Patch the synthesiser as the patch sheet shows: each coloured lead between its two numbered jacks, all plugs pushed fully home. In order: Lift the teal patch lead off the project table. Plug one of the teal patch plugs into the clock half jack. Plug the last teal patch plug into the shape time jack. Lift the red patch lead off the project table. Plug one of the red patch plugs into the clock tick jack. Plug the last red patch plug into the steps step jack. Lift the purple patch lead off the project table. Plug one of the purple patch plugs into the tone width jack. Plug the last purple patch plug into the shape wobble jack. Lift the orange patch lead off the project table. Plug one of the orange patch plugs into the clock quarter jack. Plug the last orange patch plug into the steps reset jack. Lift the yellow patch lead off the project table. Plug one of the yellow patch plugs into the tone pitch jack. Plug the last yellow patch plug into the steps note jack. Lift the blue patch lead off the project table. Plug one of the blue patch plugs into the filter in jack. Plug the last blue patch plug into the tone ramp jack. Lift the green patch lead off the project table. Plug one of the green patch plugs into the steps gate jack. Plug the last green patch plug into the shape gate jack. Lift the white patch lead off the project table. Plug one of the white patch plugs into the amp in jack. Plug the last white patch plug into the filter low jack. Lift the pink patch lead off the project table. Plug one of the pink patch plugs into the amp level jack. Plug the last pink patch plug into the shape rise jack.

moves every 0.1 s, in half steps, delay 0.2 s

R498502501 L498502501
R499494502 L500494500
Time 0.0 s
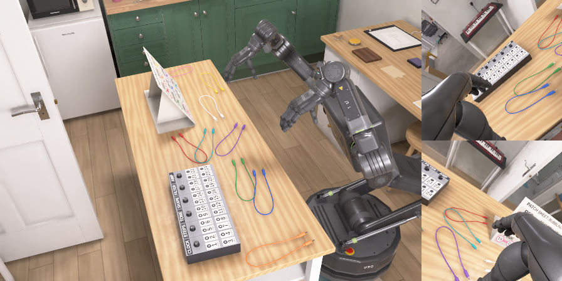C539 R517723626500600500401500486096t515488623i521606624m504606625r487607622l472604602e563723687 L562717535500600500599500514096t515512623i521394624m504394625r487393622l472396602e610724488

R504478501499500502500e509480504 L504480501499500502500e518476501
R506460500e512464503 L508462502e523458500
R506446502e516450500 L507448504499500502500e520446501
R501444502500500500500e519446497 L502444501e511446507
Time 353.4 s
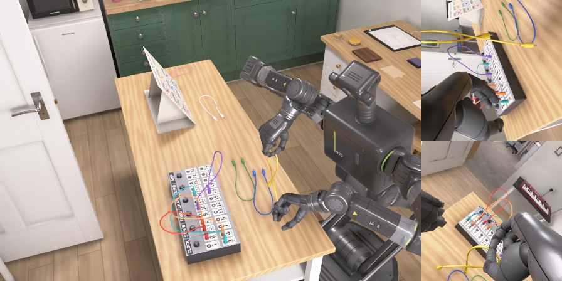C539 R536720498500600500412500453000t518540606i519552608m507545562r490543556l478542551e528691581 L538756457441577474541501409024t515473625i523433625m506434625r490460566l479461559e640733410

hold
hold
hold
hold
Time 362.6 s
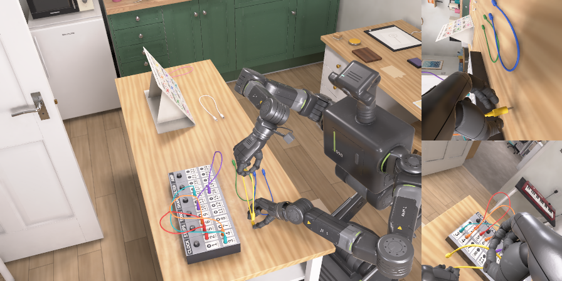C539 R515731488500600500412500452000t518540606i519552608m507545562r490543556l478542551e523701577 L519793490435575491524508403024t515473625i523433625m506434625r490460566l479461559e611749418

Lt500497500i500502500m500502500
Lt500495500i500505500m500505500
Lt500495500
Lt500495500i500505500m500505500
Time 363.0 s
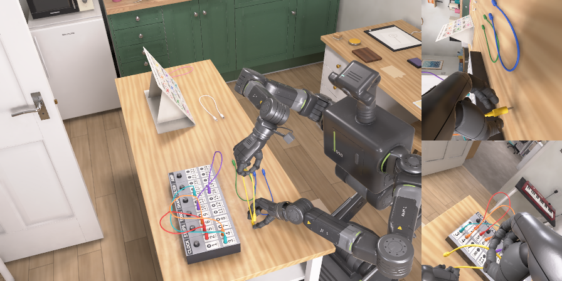C539 R515731488500600500412500452000t518540606i519552608m507545562r490543556l478542551e523701577 L519793490435575491524508403023t515472625i523434625m506434625r490460566l479461559e611749418

Lt500495500i500505500m500505500
Lt500495500i500505500m500505500
Lt500495500i500506500m500505500
Lt500500499i500502500m500505500
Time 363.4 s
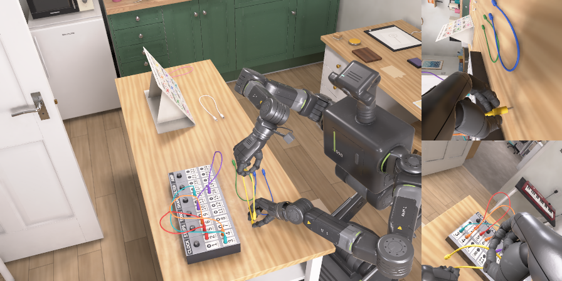C539 R515731488500600500412500452000t518540606i519552608m507545562r490543556l478542551e523701577 L519793490435575491524508403011t515466625i523440626m506440625r490460566l479461559e611749418

Lt500495498i500503499m500502499
Lt501489497i499505498m500504498r500500498l500500499
Lt501485496i499507498m500505497r500500497l500500497
Lt501488497i499505498m500504498
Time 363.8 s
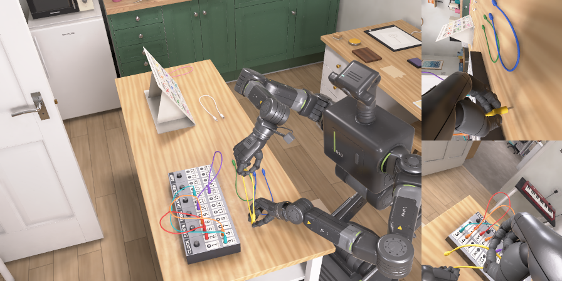C539 R515731488500600500412500452000t518540606i519552608m507545562r490543556l478542551e523701577 L519793490435575491524508403007t515465624i524443626m506444626r490460566l479461559e611749418

Li499506498m500505498r500500497
Lt501488496r500500497l501499498
Ll501499498
Lm499506497r500500497l501499498
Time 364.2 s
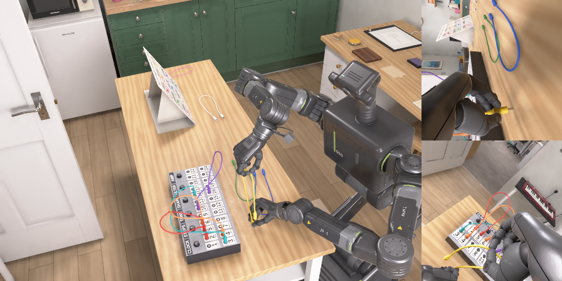C539 R515731488500600500412500452000t518540606i519552608m507545562r490543556l478542551e523701577 L519793490435575491524508403005t515463625i524443626m507444626r490460563l479460556e611749418

Lt501487496i498507498l500500498
Lr500499497l500500498
Ll500500498
Lr500499498l500499498
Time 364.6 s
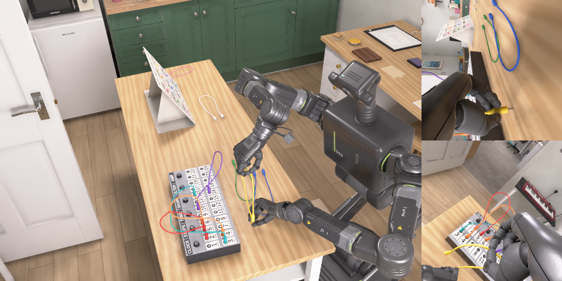C539 R515731488500600500412500452000t518540606i519552608m507545562r490543556l478542551e523701577 L519793490435575491524508403005t515463624i524443626m506444625r490460560l479459554e611749418

Lt501486495i499508497m500507497r500499498
hold
Lr500499499
hold
